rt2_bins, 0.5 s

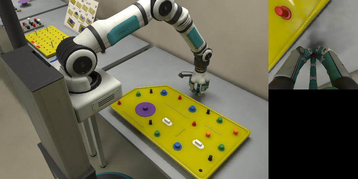R 661 -117 -1, 0 0 -100, 99 -13 0, 9, tips 0 -12 146, 12 -4 145, 7 10 146, -8 10 145, -11 -4 145. Base. Camera -239 -686 885, 48 60 -64, 75 -66 -6

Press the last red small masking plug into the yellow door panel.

0 85 94 183 129 129 109 255 128 132 125 123 129 124 125 123 124 131 123 124 133 131 124 128 128 128
